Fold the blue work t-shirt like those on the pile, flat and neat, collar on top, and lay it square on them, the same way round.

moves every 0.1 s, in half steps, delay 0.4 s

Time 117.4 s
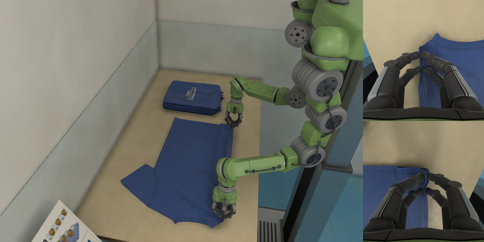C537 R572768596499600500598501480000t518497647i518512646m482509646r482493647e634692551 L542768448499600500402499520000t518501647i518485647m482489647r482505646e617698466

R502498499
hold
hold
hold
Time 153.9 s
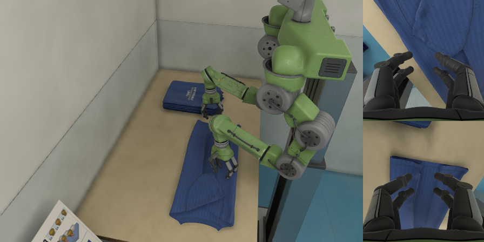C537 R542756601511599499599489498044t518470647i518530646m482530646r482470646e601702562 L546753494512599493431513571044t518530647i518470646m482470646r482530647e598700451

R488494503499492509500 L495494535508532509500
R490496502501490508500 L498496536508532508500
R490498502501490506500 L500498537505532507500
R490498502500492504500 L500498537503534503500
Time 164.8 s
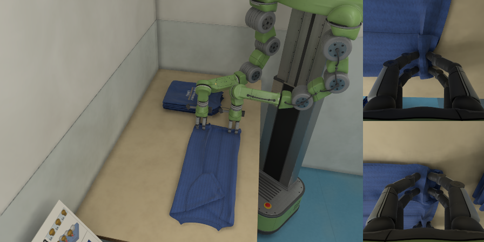C537 R528775599500600500519500598011t519489647i518516647m482515647r482485646e595709636 L572775591500600500519500598011t518512648i518485647m482484647r482517647e646706569

Ri500492499m500493500r500505500 Lt500493497i500510496m500509496r500491496
Ri500492499m500493499r500506499 Lt500483492i500525488m500524488r500477488
Ri500497499m500492499r500507499 Lt500474486i500537478m500536479r500466479
Ri500498498m500496498r500508498 Lt500474485i500538476m500537477r500465478
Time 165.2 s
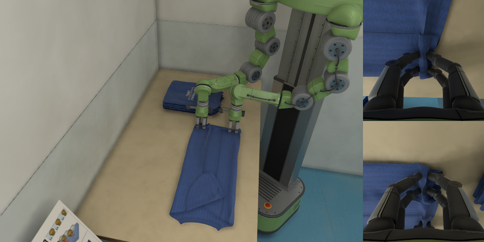C537 R528775599500600500519500598007t519491648i518514648m482512647r482489647e595709636 L572775590500600500519500598010t518513648i518486648m482486648r482515648e646706569

Rt500510496i500483492m500483492r500516493 Li500536476
Rt500520490i500469483m500470482r500529483
Rt499527483i500459473m500459471r500539472 Lr500467479
Ri500461474m500460472r500538473
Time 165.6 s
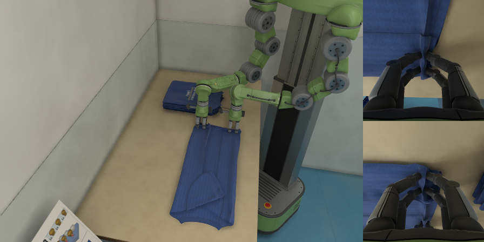C537 R528775599500600500519500598006t519489647i518511648m482510649r482490648e595709636 L572775590500600500519500598002t519509646i518490646m482490646r482510645e646706569

Rt499526484r500537474
hold
Rt500525485
R502498499 L504498498
R502492499 L504492498
R500486500501500502500 L502484499
R502478499499500503500 L502478499499500503500
R504470498 L502472499
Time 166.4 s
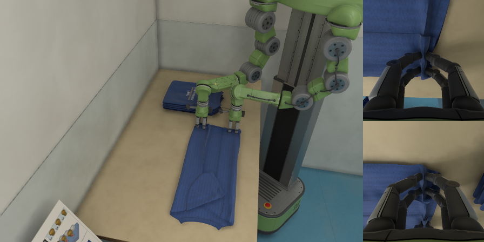C537 R528775599500600500520500598000t519492646i518509647m482509647r482492647e595709636 L572775590500600500519500598002t519509646i518491646m482490646r482510645e646706569

R502466499499500503500 L504468498
R501464497 L504464498498500501500
R501466497499500503500 L504466498496500502500
R501466497 L502466499
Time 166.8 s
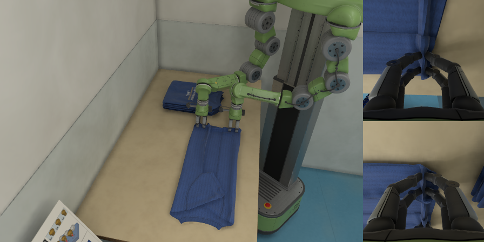C537 R528772599499600499520501598000t519492646i518509647m482509647r482492647e596708637 L572772590499600500519501598002t519509646i518491646m482490646r482510645e647706568

R502468499499500503500 L499468498499500503500
R502472499 L502472499
R501474497498500501500 L504476498
R502480499 L502480499498500501500
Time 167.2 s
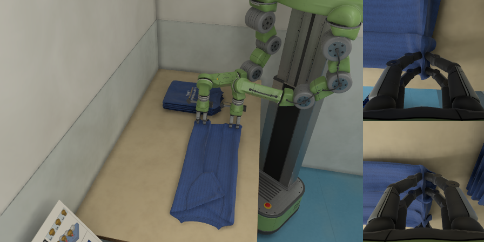C537 R528765598497600499520502598000t519492646i518509647m482509647r482492647e596707637 L572765589498600498519502598002t519509646i518491646m482490646r482510645e647704568

R502488499 L502486499
R502494499
hold
hold
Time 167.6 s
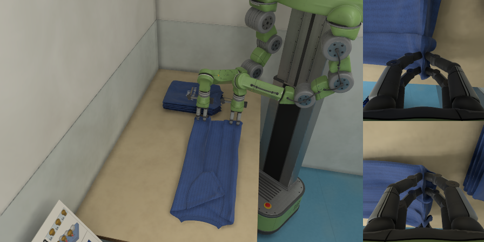C537 R528758598496600497519503598000t519492646i518508647m482509647r482492647e597705637 L572758589496600498519503598002t519509646i518491646m482490646r482510645e648702568

hold
hold
hold
L503498503
hold
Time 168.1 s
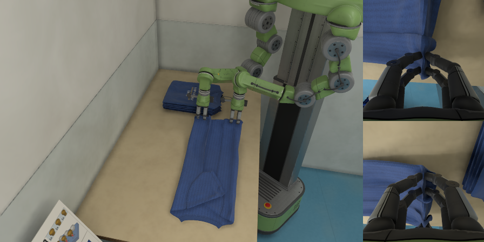C537 R528757597496600497519503598000t519492646i518508647m482509647r482492647e596705637 L572757589496600497519503598002t519509646i518491646m482490646r482510645e648702568

L503500501501500502500
hold
hold
hold
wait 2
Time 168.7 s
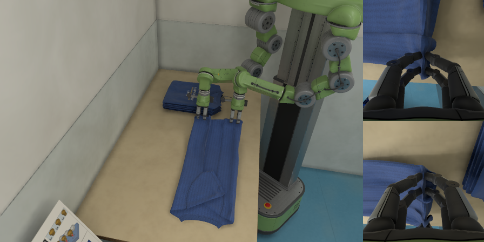C537 R528757597496600497520503598000t519492646i518508647m482509647r482492647e596705637 L572757589496600498519503598002t519509646i518491646m482490646r482510645e648702568

R503490501499500503500 L503492501
R502482499 L502482499498500501500
R502474499499500503500 L502474499499500503500
R501466497500500504500 L504468498498500505500
R503460497498500505500 L503458497
R502454495498500505500 L502452495497500503500
R502450495498500505500 L501450493496500506500
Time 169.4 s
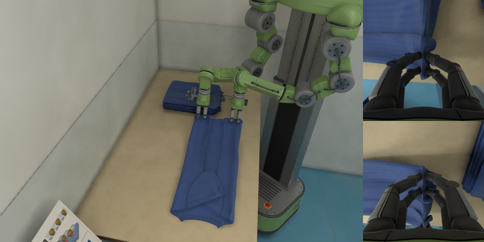C537 R528755597495600497520504598000t519492646i518508647m482509647r482492647e597704637 L572755589495600497519504598002t519509646i518491646m482490646r482510645e648701568

R501450493498498505500 L502452495496500506500
R499452494496500506500e497496497 L502452495498500505500
R501452493496500506500e494504496 L501452493498500505500
R501452493497500508500e494504496 L501452491496500506500
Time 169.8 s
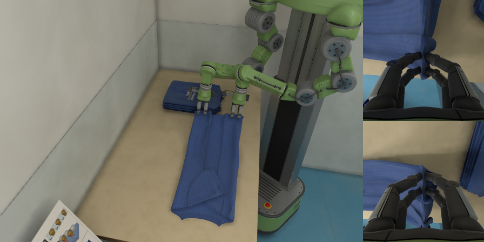C537 R528747597492600496520506598000t519492646i518508647m482509647r482492647e597703637 L572747588492600496519506598002t519509646i518491646m482490646r482510645e649699568

R501452491497500508500e496500495 L501452491495500509500
R501452491495500509500e493498494 L501452491495500509500
R502452488495500509500e493498494 L502454490495500509500
R502452488495500509500e494490496 L502454490495500509500e504494498
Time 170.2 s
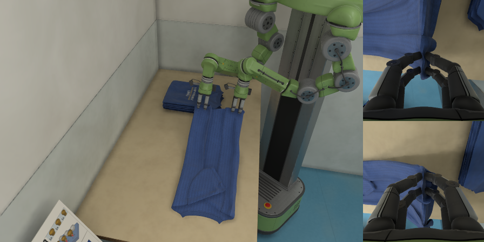C537 R527737595487599493519509598000t519492646i518508647m482508647r482492647e597702637 L572737587487599494518508598002t519509646i518490646m482490646r482509645e650696568

R502452488497500508500 L502452488493500509500
R502454488497500508500m500461473 L501452487494500507500
R501454487495500509500 L501454487494500507500
R499458487495500509500 L502460488495500509500
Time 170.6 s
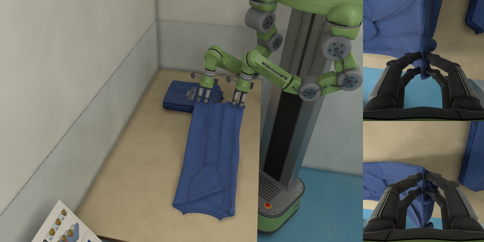C537 R527726593481598490518514597000t519492646i518508646m482508647r482492647e596701636 L571726584481598491518513598002t519509646i518490646m482490646r482509645e651692567

R500466489497500508500 L501466491496500506500
R501474493498500505500 L501474491497500503500
R500480496 L501480493497500503500
R501490497499500503500
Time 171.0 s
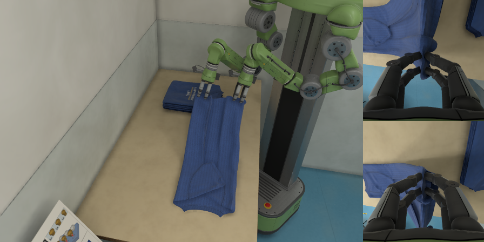C537 R526715589474596486517518597000t519492646i518508646m482508647r482492647e594698635 L571715581474596486517518597002t519509646i518490646m482490646r482509645e652689567

hold
L503498501
R501498502500500500500
hold
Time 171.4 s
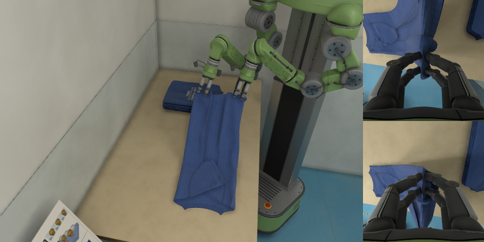C537 R526710588471595485517520597000t519492646i518508646m482508647r482492647e594696635 L570710579471595485516520597002t519509646i518490646m482490646r482509645e652687567

hold
hold
hold
hold
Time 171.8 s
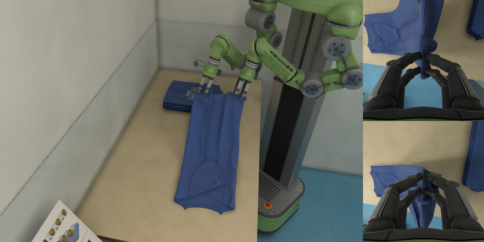C537 R526710588471594485516521596000t519492646i518508646m482508647r482492647e594696635 L570710579471595485516521597002t519509646i518490646m482490646r482509645e652687567

hold
B502501500
B509507500
L502500499501500502500 B520516500
L501500491 B532524500
B541530500
